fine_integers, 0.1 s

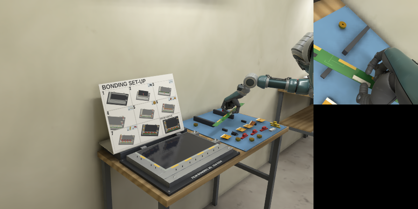R 202 -558 79, -4 10 -99, 73 -67 -10, 10, tips 17 29 107, 18 64 109, 6 44 65, -10 43 58, -22 41 52. Base. Camera 693 796 565, -5 -95 -30, -100 5 1
20168,-55767,7900,-27810,-12151,-14,997,1741,2900,10666,1789,6376,10858,638,4419,6488,-992,4252,5764,-2191,4121,5224,0,0,0

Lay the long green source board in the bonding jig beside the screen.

22908,-50875,8589,-27979,-11951,37,0,1747,3186,10476,1863,5908,10653,638,4423,6650,-995,4206,5874,-2128,4070,5337,-3,4,0
